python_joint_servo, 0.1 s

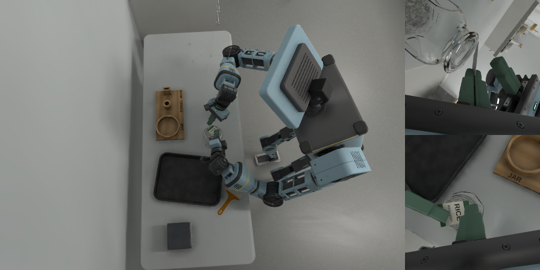R joints 78 44 -50 129 -126 93 39, 480 -159 186, 44 22 -87, 47 -88 1, 0. L joints 62 4 -35 90 -98 78 56, 461 -105 167, -21 -90 -39, 25 -43 87, 0. Torso joints 408. Base. Camera 649 393 1562, -8 -34 -94, -97 25 -1
right.servo_j([1.359, 0.764, -0.867, 2.255, -2.199, 1.620, 0.683])
right.gripper.move(0.000)
left.servo_j([1.085, 0.067, -0.615, 1.577, -1.706, 1.367, 0.975])
left.gripper.move(0.000)
torso.move(0.408)
base.move(0.000, 0.000, 0.000)

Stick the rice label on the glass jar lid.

right.servo_j([1.342, 0.748, -0.888, 2.249, -2.232, 1.609, 0.689])
left.servo_j([1.073, 0.067, -0.621, 1.556, -1.707, 1.356, 0.945])
